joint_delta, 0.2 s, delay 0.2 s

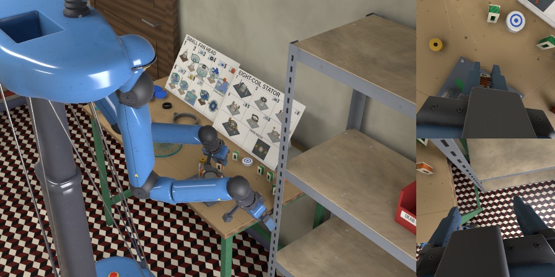R joints 52 -5 111 23 -87 -50, 387 -467 115, 50 0 -87, 0 -100 0, 94. L joints -46 21 71 -28 -81 71, 516 -91 74, 47 19 -86, 38 -92 0, 21. Torso joints 758. Base. Camera -591 -1430 1403, 50 65 -57, 79 -61 0

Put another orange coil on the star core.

L483490504498492515479 B500500500
